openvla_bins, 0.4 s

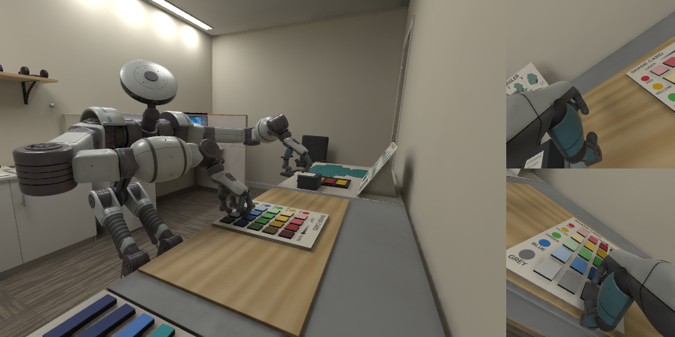R -65 172 901, -3 98 19, 89 11 -44, 20, tips 25 30 134, 26 84 135, 9 56 79. L 208 17 1178, -3 98 19, -90 -11 43, 27, tips 24 -25 133, 25 -91 135, 9 -54 93. Base. Camera 368, 3 -98 -19

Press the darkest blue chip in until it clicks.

117 114 128 133 126 138 55 128 125 128 127 132 128 128 128 132 128 128 128 128 128 128 59 128 128 128 128 128 128 128 128 128 128 128 128
